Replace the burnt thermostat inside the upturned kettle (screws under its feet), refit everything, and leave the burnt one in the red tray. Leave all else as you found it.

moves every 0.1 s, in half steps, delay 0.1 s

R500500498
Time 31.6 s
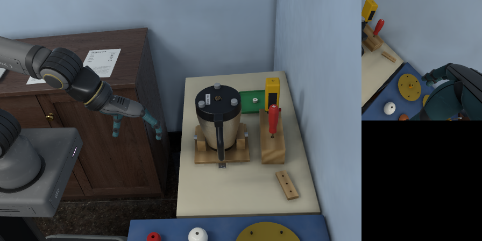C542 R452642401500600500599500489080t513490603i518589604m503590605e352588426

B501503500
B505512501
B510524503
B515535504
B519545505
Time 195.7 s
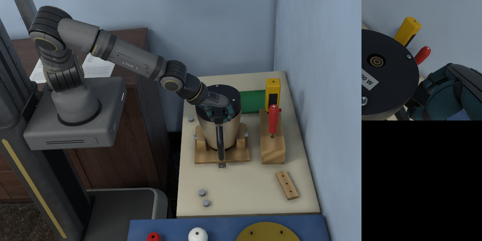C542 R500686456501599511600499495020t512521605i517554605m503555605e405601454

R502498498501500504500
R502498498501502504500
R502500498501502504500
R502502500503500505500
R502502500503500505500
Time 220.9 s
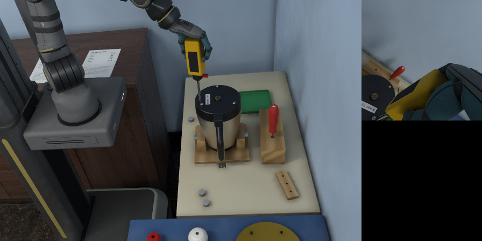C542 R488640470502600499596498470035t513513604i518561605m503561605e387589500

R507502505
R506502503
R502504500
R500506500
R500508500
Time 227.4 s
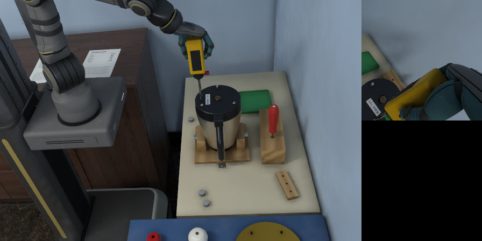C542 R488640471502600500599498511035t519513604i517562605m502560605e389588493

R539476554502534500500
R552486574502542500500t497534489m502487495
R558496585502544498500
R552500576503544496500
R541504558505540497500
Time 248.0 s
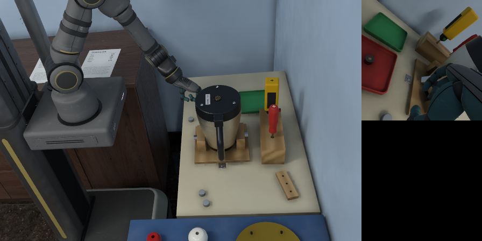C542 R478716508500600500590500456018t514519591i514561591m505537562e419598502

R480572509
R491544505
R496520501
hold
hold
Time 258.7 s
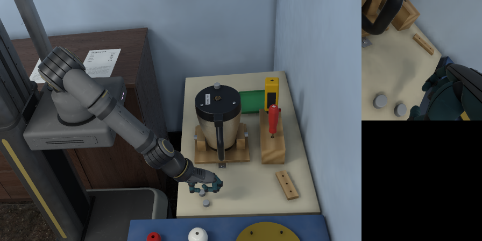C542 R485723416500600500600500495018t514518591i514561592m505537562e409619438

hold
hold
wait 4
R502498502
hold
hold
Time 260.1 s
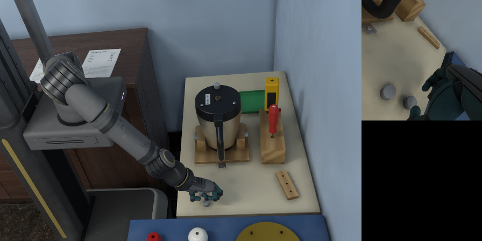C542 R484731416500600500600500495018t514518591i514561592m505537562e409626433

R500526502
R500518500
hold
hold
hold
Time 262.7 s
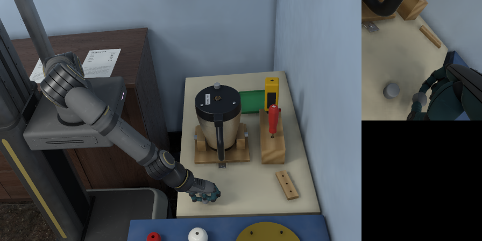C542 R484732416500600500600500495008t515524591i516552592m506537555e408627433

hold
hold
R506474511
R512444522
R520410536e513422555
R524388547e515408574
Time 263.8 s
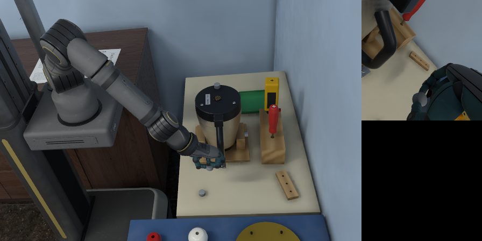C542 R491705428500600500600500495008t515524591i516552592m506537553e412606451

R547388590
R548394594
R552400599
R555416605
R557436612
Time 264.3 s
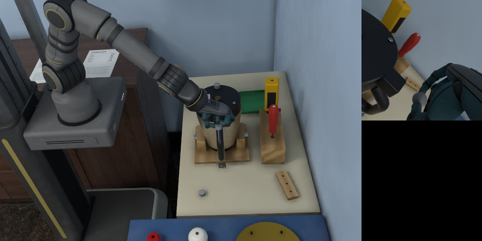C542 R500683446500600500600500495008t515524591i516552592m506537553e412596471

R556478607
R550516594
R536540569t501507496i500493496m500501499
R525546545
R512534524
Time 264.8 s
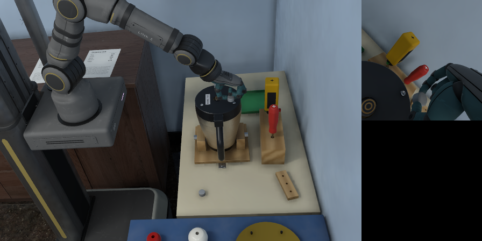C542 R511679465500600500600500495008t515524591i515552592m506537553e416596479

hold
hold
hold
hold
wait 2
R501500496
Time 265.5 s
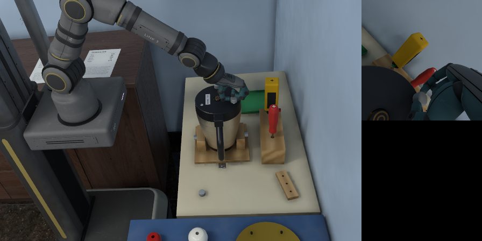C542 R512683469500600500600500495008t515524590i515552592m506538552e419597480

hold
hold
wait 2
R500502500
R500506500
R498510500
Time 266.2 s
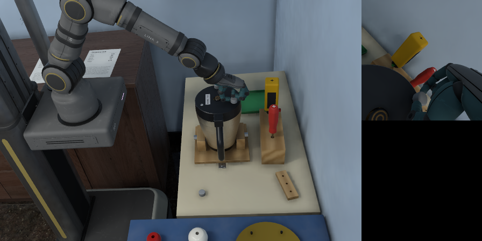C542 R512683468500600500600500495008t515524590i515552592m506538552e419597480

R498512500
hold
hold
hold
hold
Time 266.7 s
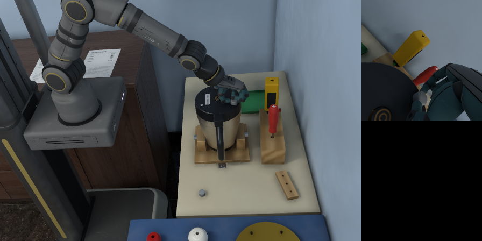C542 R512685468500600500600500495008t515525590i515553592m506538552e420598479

R500500498t500503499i501495498
Rt500499500i500499500
Ri500501500
Rt500498500i500502500
Rt500498500i500503500
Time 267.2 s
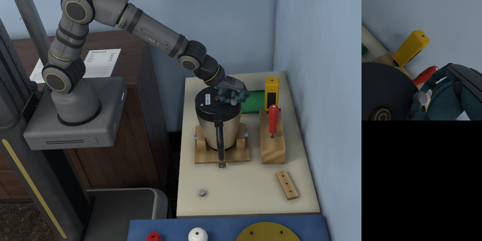C542 R512685468500600500600500495009t515524590i515554592m506538552e420598479

Rt500497500i500503500
R500500500t499495500i499506500m500499504
Rm500498506
Rm500499507
Rm500500505
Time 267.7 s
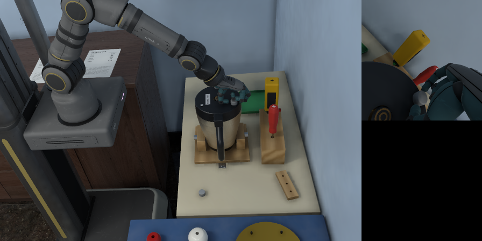C542 R512685468500600500600500495017t514518590i514560592m506536557e420598479

R500496500m500500504
R500488498
R500480498
R500472498
R494470491
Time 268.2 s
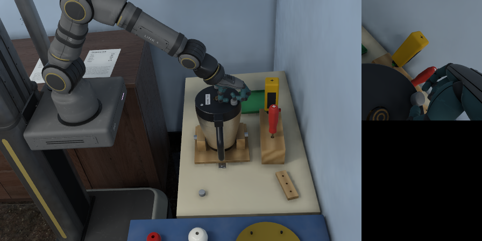C542 R512683468500600500600500495018t514518590i514561592m506536562e419597480

R481468472
R463474445
R447482422
R436496405
R431514398
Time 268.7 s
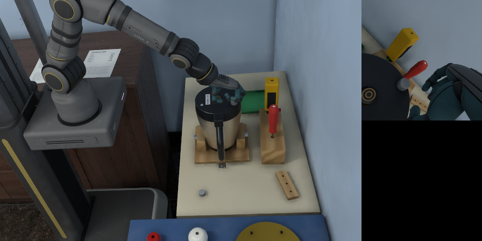C542 R506678460500600500600500495018t514518590i514561592m506536562e414595478

R431534396
R433552399
R437570408
R444586417
R452600428
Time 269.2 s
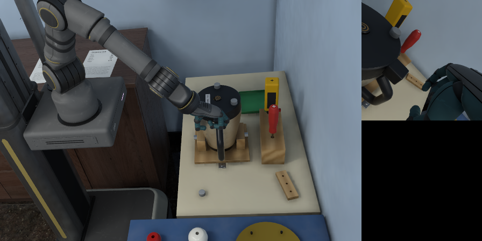C542 R492687440500600500600500495018t514518590i514561592m506536562e409595469

R458612440
R464618449
R471622458
R476620465
R479614470
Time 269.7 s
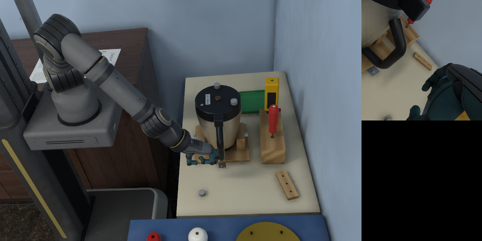C542 R485709429500600500600500495018t514518590i514561592m506536562e408605451

R484598475
R489578482
R494554491
hold
hold
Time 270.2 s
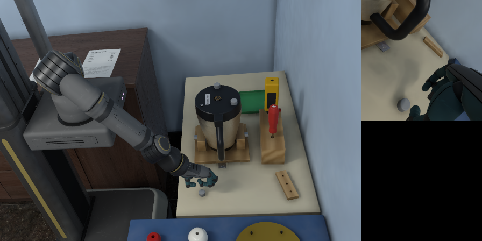C542 R482726425500600500600500495018t514518590i514561592m506536562e406620436

R500504500
hold
hold
R500516502
R499530504
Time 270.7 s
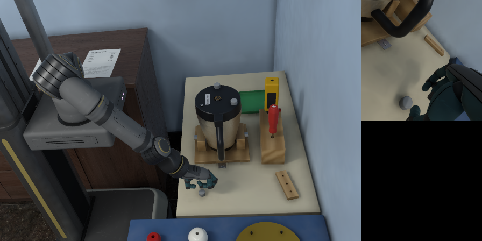C542 R482727425500600500600500495018t514518590i514561592m506536562e405621435

R499538504
R500536502
R500530500
R500526500
R500518500
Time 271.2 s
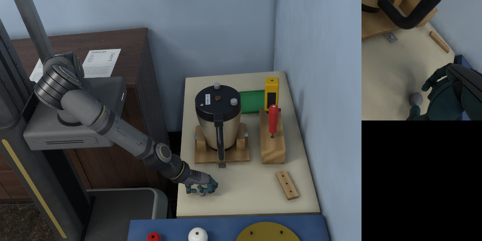C542 R481734425500600500600500495018t514518590i514561592m506536562e405627431

hold
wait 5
R502500502
hold
hold
hold
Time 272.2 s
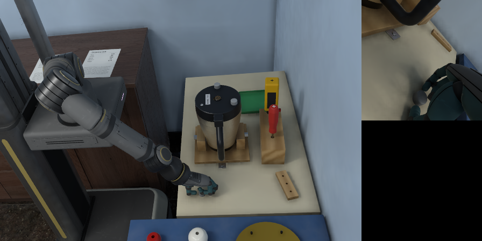C542 R481736426500600500600500495018t514518590i514561592m506536562e405629430

hold
Rt500505500i501494499
hold
Ri501495500
Rt500502500i500495500
Rt500502500i500495500
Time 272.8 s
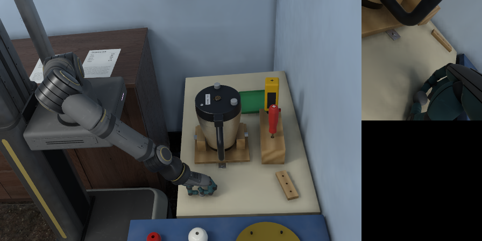C542 R481736426500600500600500495010t514522590i515555592m506536562e405629430

Rt500502500i500495500
Rt500500499i500499499
Rt500503499i500497498m500500499
Rt501506498i501494497m500500497
Rt501506498i501494497
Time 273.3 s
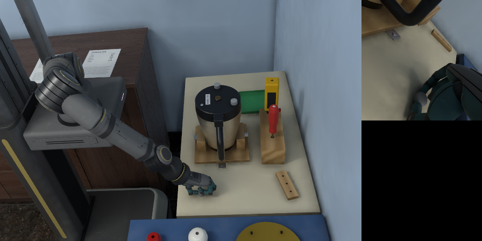C542 R481736426500600500600500495008t514523590i515552591m506536561e405629430

Rt501508497i502492497m500500497
Rm500500497
R500496500
R500492500m500500497
R500484500
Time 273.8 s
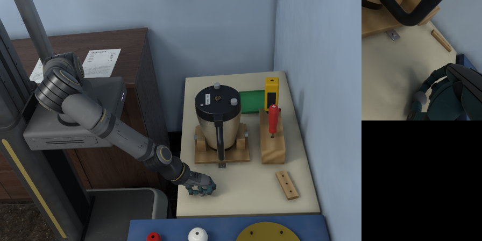C542 R481736426500600500600500495007t515524591i516552592m506536557e405629430

R500474500
R500472500i500491496m500501498
hold
Rt501506497i501492496
Rt500503498i501495497m500501499
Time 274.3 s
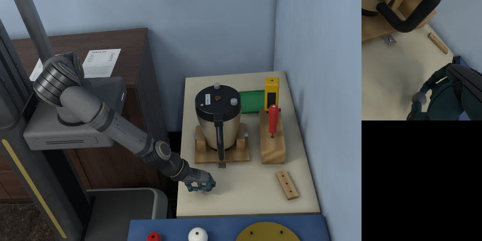C542 R481732426500600500600500495008t515524591i515552592m506537554e405625432

hold
Rm500500501
R502494500
R503472507i501495498
R503442515
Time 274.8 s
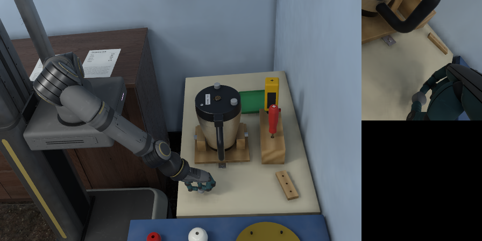C542 R481731426500600500600500495008t515524591i515552592m506538554e405625433

R504408525
R504384533
R505368540
R506362548i501494497e502390624
R508364558t500504498e498402636
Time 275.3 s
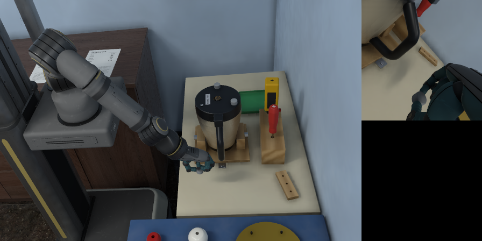C542 R482711431500600500600500495008t515524590i515552592m506538554e405609444

R510368569t500505498i501493496m500500499
R512378581t500506498i501492496
R514386594t500507497
R515400608i502491496
R516418617
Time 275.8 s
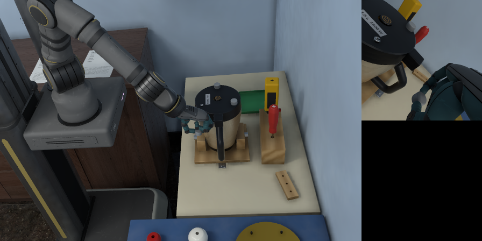C542 R484687446500600500600500495008t515524591i515552592m506538553e403593470

R516452617
R516486606i501491495
R512516583
R508530556
R505526529t500506497i502492496m500500499
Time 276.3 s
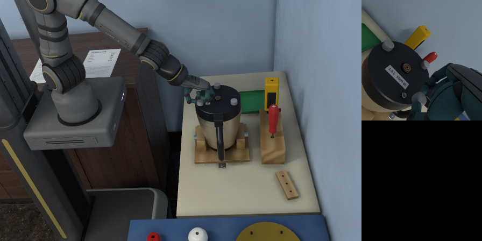C542 R487680467500600500600500495008t515524591i515552592m506538553e398589483

R504516513t500504498i501494497
Rt500503498i501496497m499500500
Rm500500501
Rm500500502
Ri501495498
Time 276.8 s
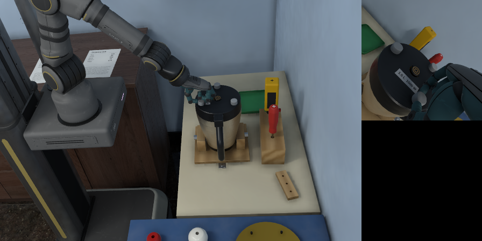C542 R488683470500600500600500495008t515524591i515552592m505538553e400590482

R500504498
R500510498
R502514498
R502510498
hold
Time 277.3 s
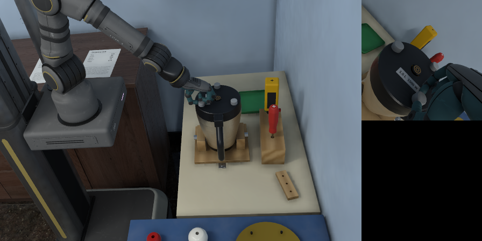C542 R488684470500600500600500495008t515524590i515552592m505538554e401590482

hold
Rt500502499i501496498
Rt500501500i500499500
Rt500499500i500501500
Rt500498500
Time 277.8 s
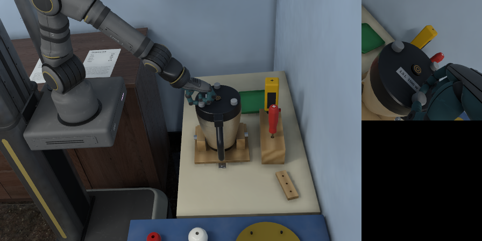C542 R488684470500600500600500495008t515524591i516552592m505538554e401590481

Rt500498500i500503500
Rt500497500
Rt499494500i499507500m500500501
Rt499496500m500499504
Rm500499506
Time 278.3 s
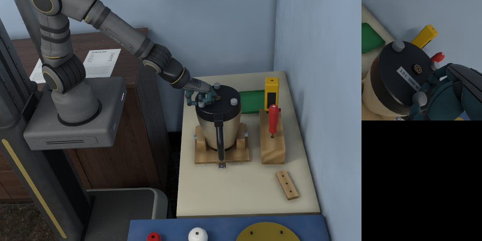C542 R488685470500600500600500495016t514519591i515558592m505537555e401590481

Ri499502500m500500505
Rm500500504
R500492500
R500486500
R500476500
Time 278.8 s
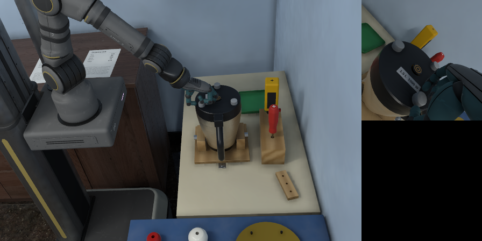C542 R488684470500600500600500495018t514518591i514561592m505537562e401590481

R500472498
R500478498
hold
hold
hold
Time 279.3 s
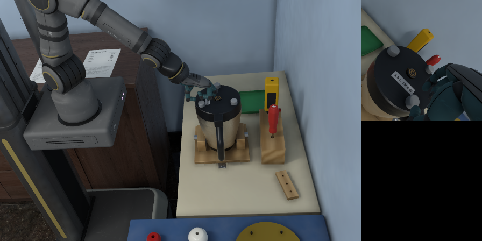C542 R488680470500600500600500495018t514518591i514561592m505537562e399589483

hold
Rt501505500i501495500
hold
Rt500504500i500495500
Rt500502500i500495500
Rt500502500i501495500
Rt500502500i501495500
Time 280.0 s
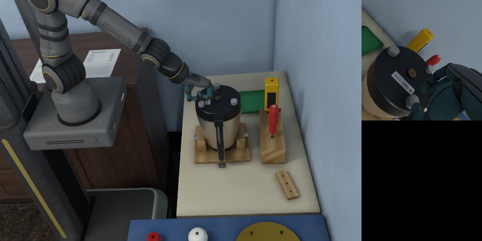C542 R488680470500600500600500495010t514523591i514555592m505537562e399589483

Rt500503500i500495500
Rt500503500i500495500
Rt500503500i500495500
Rt500503500i501495500
Rt500503500i501495500
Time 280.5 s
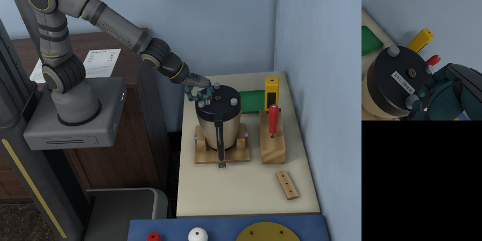C542 R488680470500600500600500495003t515526591i515547592m505537562e399589483

Rt500504500
Rt500505499i500498499
Rt500505499
R502502498t500505500
R502510498t500504500
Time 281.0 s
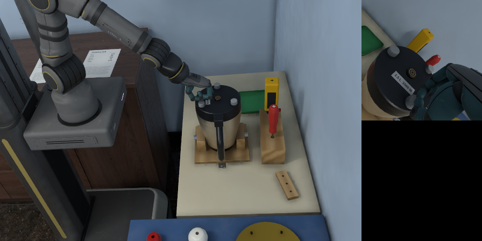C542 R488680470500600500600500495000t515532590i516543592m505537562e399589483

R503516496t500500499
R502520498t501502498i501497498m500500499
R500520498m500500497
R500520498
R500524500t502512493i502489493
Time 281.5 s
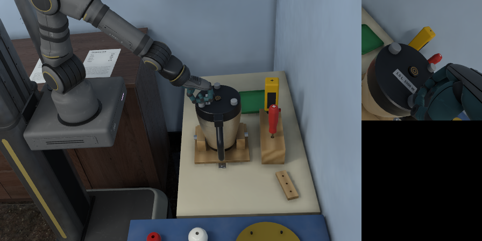C542 R488683469500600500600500495000t515534590i517542590m505537561e400590482

R500528500t504521486i504481485m500500498
R500530500t506526480i506477479m500500497
R498528500
R498522500m500500497
R498510500
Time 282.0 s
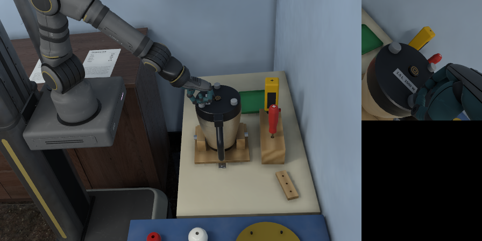C542 R488683469501600500600499495000t514534589i517542590m505537557e401590481

R498498500m500500498
R498486500m500500498
R500482500t505525479i506477478m500501498
R500482498t506525478i506477477
Rt504520485i504482484
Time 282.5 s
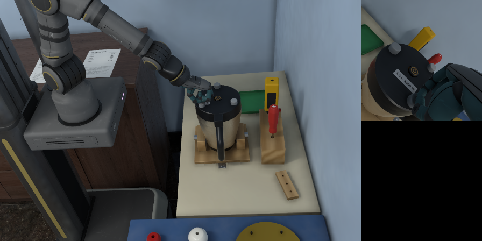C542 R488682469500600500600500495000t514535590i516542591m506537553e400590482

Ri504482485m500500501
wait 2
Rt504519486m500500501
Rt504518486i504484486m500500499
Rt503515488i503486488m500500498
R506500499t503513489i503488489
R527500499t502511491i503490491m500500498
R551500497t502508494i503493494m500501498
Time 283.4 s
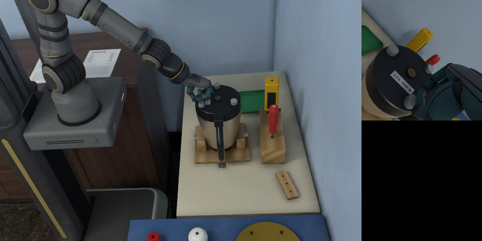C542 R488680469500600500600500495000t514535590i516542591m506538552e399589483

R580500496t501503497i502497498m500501498
R598500495t500499499i501501500
R600500495t500499499m500500502
R592502496i499501500m500499504
R570508496m500499505
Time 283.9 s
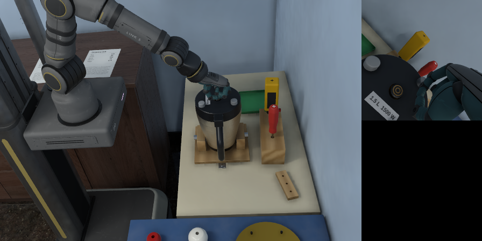C542 R505680468499600500600501495000t514533589i517543591m506538551e413595478

R547512498t502512493i502490492m500499504
R525518498t505521484i505482483
R510518500t505522482i506481481m500500498
R504520499t504518486i505485486
R500520498t503514490i504488490
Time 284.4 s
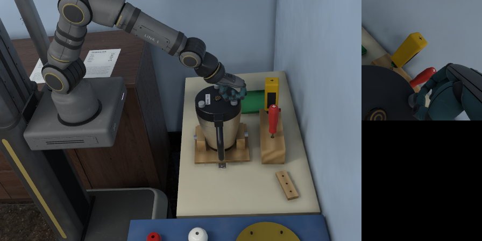C542 R512683468500600500600500495000t514535588i516542589m506537555e419598477

R500524498t505522481i506480481m500500498
R500528498t506524480i506479480m500501498
Rm500501499
Ri506478480
R500514498t506525480
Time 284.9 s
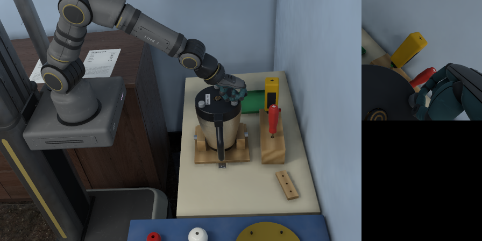C542 R512683468501600500600499495000t514535588i516542589m506538552e419598477

R500502500
R500490498
R500480498i506477479
R500480498t506525478i506477478
Rt506526478i506477477
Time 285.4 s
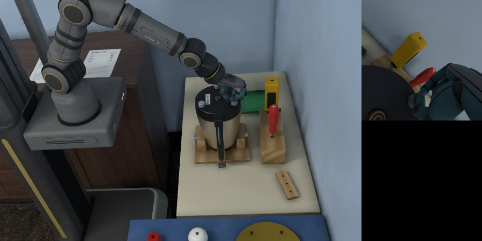C542 R513682468500600500600500495000t514535590i516542591m506538552e418597477

Rt505523482i505480481m500500501
Rt505520485i505482484
Rt504517488i504484487m500499502
Rt504518487i504483486m500499502
Rt505521484i505481483
Rt505520484i505482484m500501499
Rt504516487i504485487m500500498
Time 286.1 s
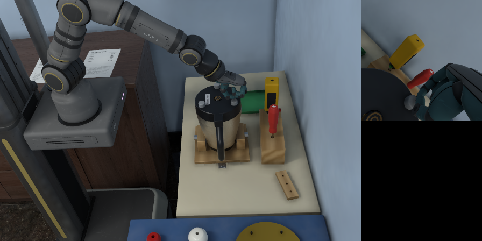C542 R513680468500600500600500495000t514536590i516542591m506537554e418597477

R497500504t503512490i503488490m500500498
R488500520t503510492i503491492m500500498
R476500543t502507494i502493494m500501498
R463498569t501503497i501498498m500501498
R456498586t501499499i501501500
R454500587t501499499i501502500m500499502
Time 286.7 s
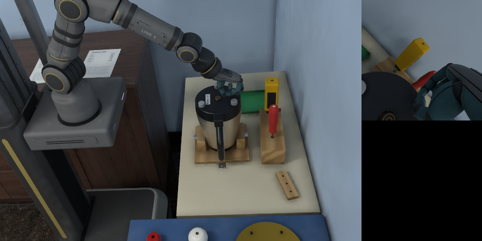C542 R510680473500600500600500495000t514535589i516542590m506538551e415595480

R457500582t500499499m500499504
R466506563m500499505
R476512543t502510494i502490493m500499504
R488518522t504520485i504482484m500500502
R494520509t505523482i505480481m500501498
